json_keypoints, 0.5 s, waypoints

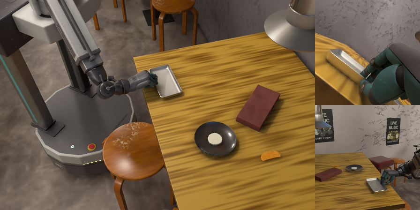R 510 33 16, 38 56 -74, 42 60 68, 0, tips 17 44 119, 24 59 122, 7 56 122, -8 28 67, -17 31 58. Camera 1067 -777 1013, -36 54 -76, 86 52 -4
{"arm": {"points": [463.9, -34.6, 103.9, 505.5, 26.5, 8.9, 513.8, 38.6, 22.4], "thumb": [16.7, 44.0, 118.9], "index": [23.8, 58.8, 121.9], "middle": [7.1, 56.0, 121.8], "ring": [-7.9, 27.9, 66.8], "little": [-16.6, 30.5, 58.2]}}

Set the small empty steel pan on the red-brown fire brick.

{"arm": {"points": [476.9, -35.4, 141.0, 518.7, 25.9, 46.2, 527.0, 38.0, 59.8], "thumb": [18.6, 63.1, 108.8], "index": [21.5, 48.2, 118.5], "middle": [5.5, 45.2, 116.2], "ring": [-8.0, 28.0, 64.6], "little": [-16.2, 31.0, 58.3]}}
